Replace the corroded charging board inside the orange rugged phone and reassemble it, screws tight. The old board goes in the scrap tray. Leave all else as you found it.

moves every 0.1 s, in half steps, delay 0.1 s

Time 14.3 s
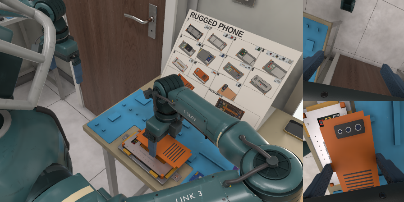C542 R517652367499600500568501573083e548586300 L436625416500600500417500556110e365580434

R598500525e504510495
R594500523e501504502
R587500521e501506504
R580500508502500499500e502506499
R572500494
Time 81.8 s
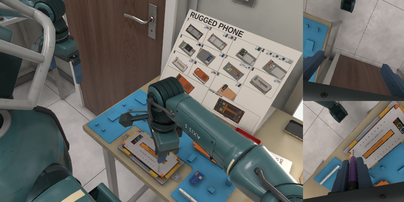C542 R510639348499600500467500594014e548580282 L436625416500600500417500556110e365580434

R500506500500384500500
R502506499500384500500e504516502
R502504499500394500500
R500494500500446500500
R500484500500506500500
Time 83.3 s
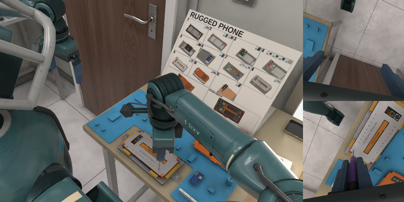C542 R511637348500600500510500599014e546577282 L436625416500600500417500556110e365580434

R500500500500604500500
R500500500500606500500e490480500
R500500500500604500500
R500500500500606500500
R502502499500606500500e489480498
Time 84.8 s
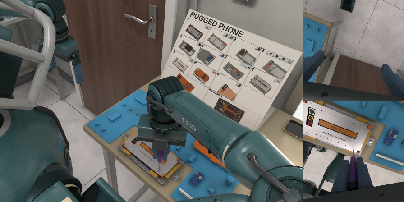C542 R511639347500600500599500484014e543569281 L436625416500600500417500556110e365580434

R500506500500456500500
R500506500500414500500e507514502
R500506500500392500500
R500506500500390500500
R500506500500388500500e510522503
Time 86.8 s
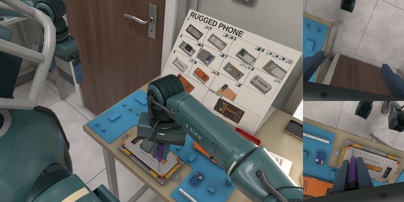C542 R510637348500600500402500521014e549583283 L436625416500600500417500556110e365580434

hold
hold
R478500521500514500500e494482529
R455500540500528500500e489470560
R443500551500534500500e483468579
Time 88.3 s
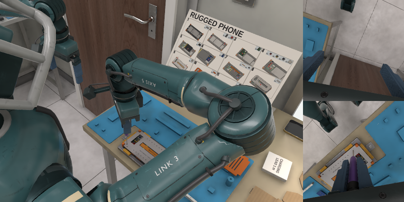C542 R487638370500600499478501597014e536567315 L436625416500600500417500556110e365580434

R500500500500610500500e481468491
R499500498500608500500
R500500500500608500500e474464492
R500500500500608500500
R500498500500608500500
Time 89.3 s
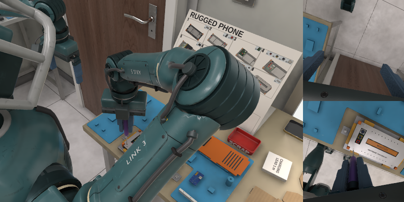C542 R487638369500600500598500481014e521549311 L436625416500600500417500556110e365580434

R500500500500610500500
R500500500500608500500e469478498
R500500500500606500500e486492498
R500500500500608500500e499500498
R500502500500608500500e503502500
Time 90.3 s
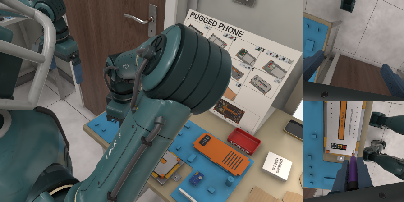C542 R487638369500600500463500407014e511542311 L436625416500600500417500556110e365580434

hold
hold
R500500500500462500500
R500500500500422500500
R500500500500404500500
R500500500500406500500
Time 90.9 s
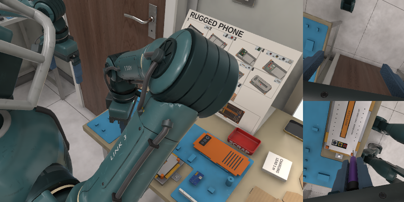C542 R487638369500600500487500401014e515544311 L436625416500600500417500556110e365580434

R500500500500404500500
R503500500500408500500
R503506500500428500500
R500512500500452500500
R500514500500476500500
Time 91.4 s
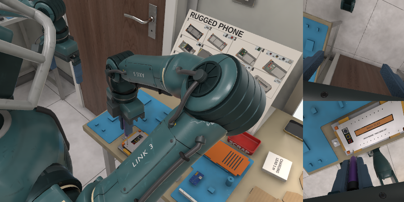C542 R487638369500600500563500422014e525553312 L436625416500600500417500556110e365580434

R500510500500486500500
R500506500500456500500
R500506500500418500500e522524506
R500506500500398500500
R500506500500396500500
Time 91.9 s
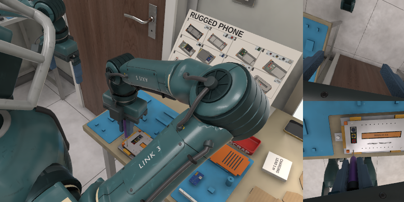C542 R487640369500600500584500446014e529557313 L436625416500600500417500556110e365580434

R500506500500394500500
R502506499498394501500e522534506
R502506499498394501500
R502506499500394500500
R500506500499394498500
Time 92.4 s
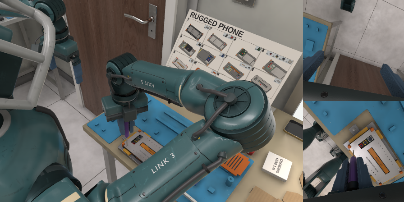C542 R487640370499600500593501538014e535566314 L436625416500600500417500556110e365580434

R500506500499394498500e512526506
R502506499500394500500
R502506499500394500500
R502506499500394500500e512526506
R500506500499394498500
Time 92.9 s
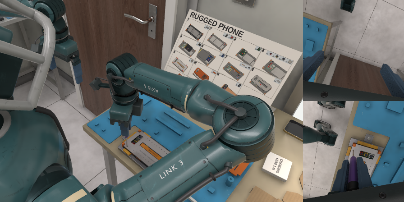C542 R487640369500600500522500598014e539573316 L436625416500600500417500556110e365580434

R500506500499394498500
R500506500500394500500
R502506499500394500500e508524504
R502506499500394500500
R500506500499392498500
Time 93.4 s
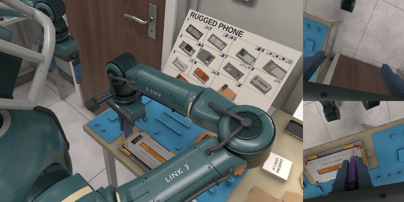C542 R487640370499600500433499574014e541580317 L436625416500600500417500556110e365580434

R500504500499394498500e503522508
R500504500499394498500
R502502499500404500500
R502494499500452500500
R502484499499510498500
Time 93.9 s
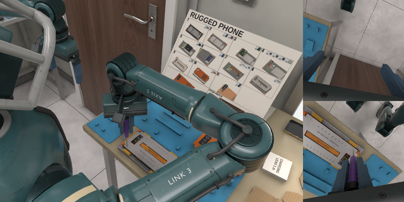C542 R487640370499600500402499479014e543586318 L436625416500600500417500556110e365580434

R499484498499564498500e493474498
R497492500500598500500e492468493
R500500500501610502500e495470489
R500500500501612502500
R500500500498614501500
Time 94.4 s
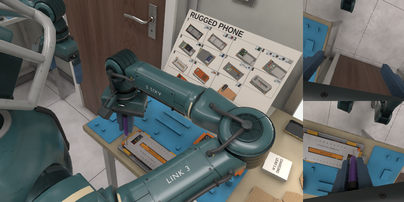C542 R487638369500600500406500533014e541580317 L436625416500600500417500556110e365580434

R500500500498614501500e491472494
R500500500500614500500
R500500500502614499500
R500500500500612500500e487470492
R500500500500614500500
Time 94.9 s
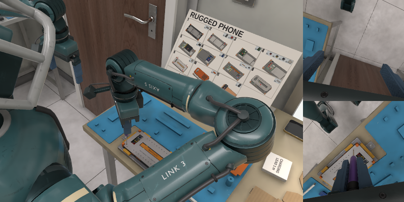C542 R487638369500600500481500598014e539574316 L436625416500600500417500556110e365580434

R500498500500614500500
R500498500500616500500
R500500500500614500500e481466491
R499500498500614500500
R499500498500614500500
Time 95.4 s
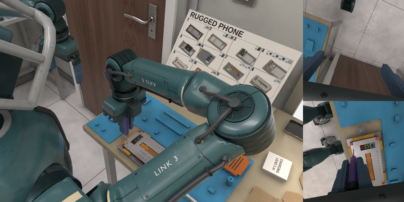C542 R487637369500600499576501566014e535565314 L436625416500600500417500556110e365580434

R500500500500614500500e475464493
R500500500500612500500
R500500500502614499500
R500502500500614500500e466462495
R500500500500614500500
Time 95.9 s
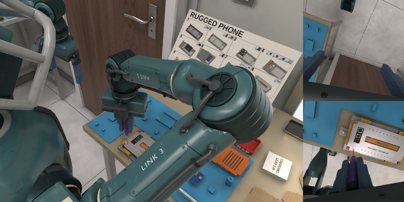C542 R487638369500600500595500468014e528556312 L436625416500600500417500556110e365580434

R500500500500614500500
R500502500500606500500
R500502500500568500500
R500500500500526500500
hold
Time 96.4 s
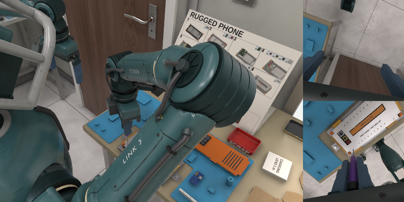C542 R487638369500600500533500406014e519548311 L436625416500600500417500556110e365580434

hold
R497506500500506500500
R496512501500512500500
R497512500
R500510500500496500500
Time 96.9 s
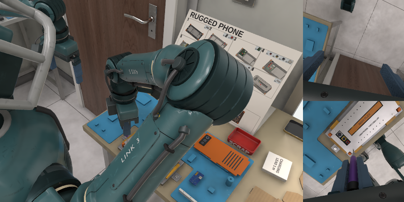C542 R487639369499600500527500404014e518547312 L436625416500600500417500556110e365580434

R500506500500456500500
R502506499500416500500
R502504499500396500500e535532504
R503504500500390500500
R503504500500388500500
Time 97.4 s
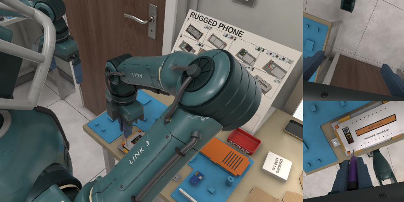C542 R487640369500600500569500427014e524552313 L436625416500600500417500556110e365580434

R503504500500390500500
R502504499500388500500e529536506
R502504499500388500500
R500504500500390500500
R500504500498390501500e522534506
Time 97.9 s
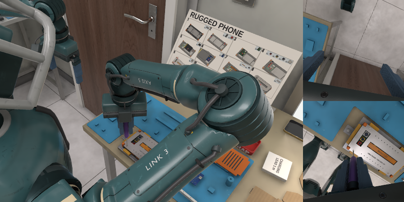C542 R487640369500600500598500519014e532561314 L436625416500600500417500556110e365580434

R500504500498388501500
R500504500500388500500
R502504499500390500500e516532505
R502504499500390500500
R502504499500390500500
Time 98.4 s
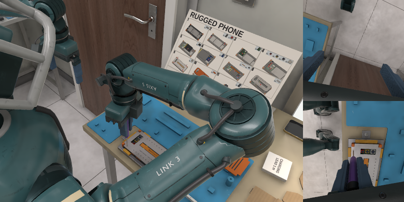C542 R487640369500600500547500588014e537570315 L436625416500600500417500556110e365580434

R500504500500388500500e512528506
R500504500500388500500
R500504500499388498500
R500504500500390500500e509526506
R502504499500388500500
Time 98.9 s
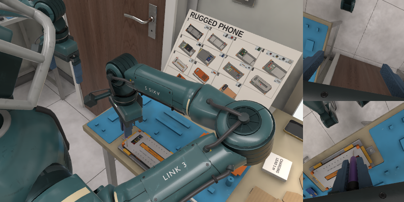C542 R487640369500600500443500582014e540577317 L436625416500600500417500556110e365580434

R502504499500390500500
R500504500499388498500
R500504500499390498500e503522508
R500502500500400500500
R502492499498450501500
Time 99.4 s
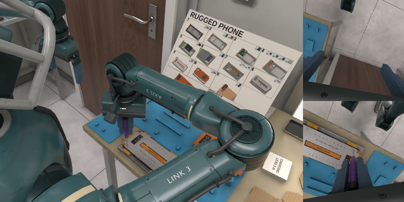C542 R487640369500600500400500506014e542583318 L436625416500600500417500556110e365580434

R502482499498508501500
R500482500500562500500
R500492500500596500500e492470493
R500500500500610500500e491468494
R500500500500616500500
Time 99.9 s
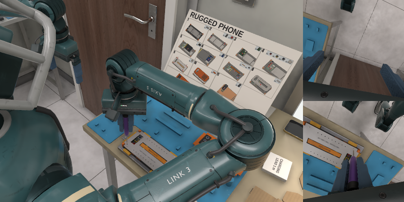C542 R487637369499600500401499513014e541581317 L436625416500600500417500556110e365580434

R500500500500614500500
R500500500500614500500e490470493
R500500500500612500500
R500500500500612500500
R500500500500614500500e487470492
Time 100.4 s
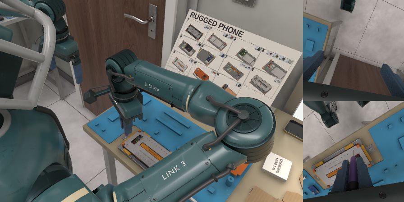C542 R487637369500600500461500592014e539574316 L436625416500600500417500556110e365580434

R500500500500614500500
R500498500500616500500
R500500500500616500500e481464491
R498500501500614500500
R498500501502614499500
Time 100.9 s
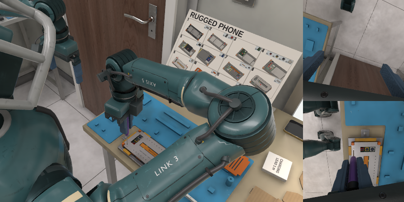C542 R487637369500600499551501586014e535566314 L436625416500600500417500556110e365580434

R500500500502614499500e474464492
R499500498500614500500
R500498500500614500500
R500500500500612500500e468462494
R500500500500614500500
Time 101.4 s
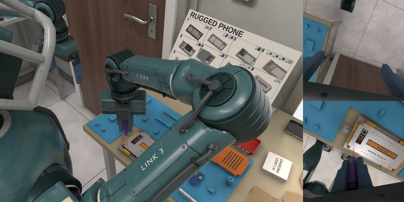C542 R487637369500600499600500498014e528556312 L436625416500600500417500556110e365580434

R500500500500614500500
R500502500500614500500
R500502500500606500500e455464496
R500500500500566500500
R500500500500526500500
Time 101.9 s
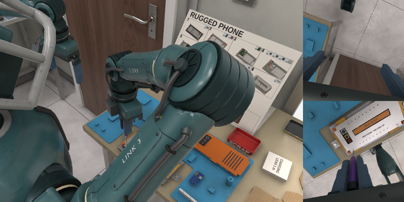C542 R487638369499600499541500409014e518547311 L436625416500600500417500556110e365580434

hold
hold
R500506500500512500500
R500512500500524500500
R500512500500518500500
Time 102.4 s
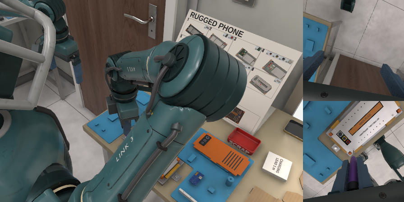C542 R487638369499600500527500404014e516545311 L436625416500600500417500556110e365580434

R500510500500500500500
R502506499500456500500
R502504499500414500500
R502504499500394500500
R500504500500388500500
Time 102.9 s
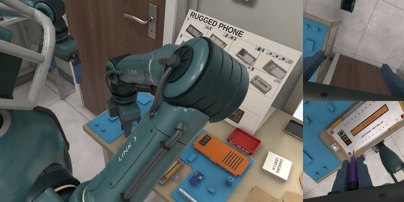C542 R487640369500600500548500412014e519548312 L436625416500600500417500556110e365580434

R500504500500388500500e538536507
R500504500500386500500
R502504499500388500500
R502504499498388501500
R502504499498388501500e526536506
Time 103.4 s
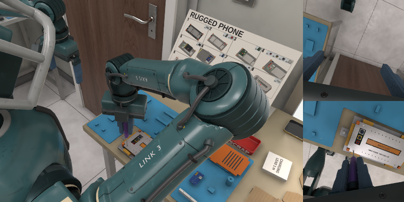C542 R487640370500600500599500484014e529557313 L436625416500600500417500556110e365580434

R500504500500388500500
R500504500500388500500
R502504499500388500500
R502504499500388500500e518532504
R500504500500388500500
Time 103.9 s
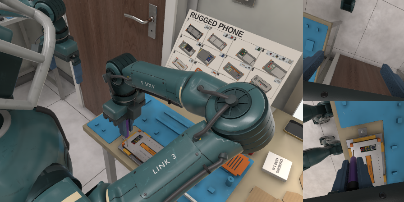C542 R487640369500600500558500582014e535567315 L436625416500600500417500556110e365580434

R500504500500388500500
R502504499500388500500e513532508
R502504499500388500500
R500504500500386500500e509524506
R500504500499388498500
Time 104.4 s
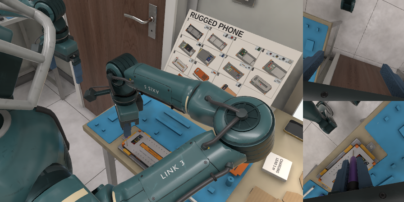C542 R487640369500600500462499593014e539574316 L436625416500600500417500556110e365580434

R500504500499388498500
R502504499500388500500
R503504500498386501500e509530506
R502504499500386500500
R500502500499398498500
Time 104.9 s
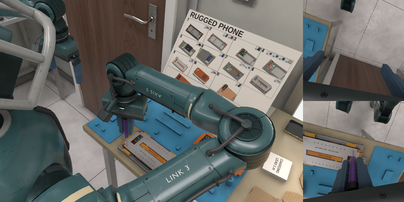C542 R487640369499600500401499517014e542581317 L436625416500600500417500556110e365580434

R500492500500448500500e500500500
R502482499500508500500e496484495
R502484499500564500500e495478494
R500494500500596500500e494476495
R500500500500610500500
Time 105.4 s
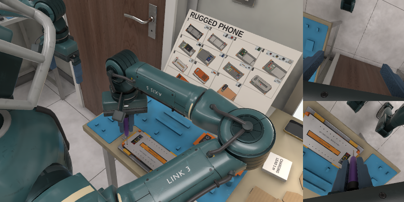C542 R487637369500600500400500494014e541581317 L436625416500600500417500556110e365580434

R500498500500614500500
R500498500500614500500e490472493
R500500500500614500500
R500500500500614500500e487468492
R500500500501614502500
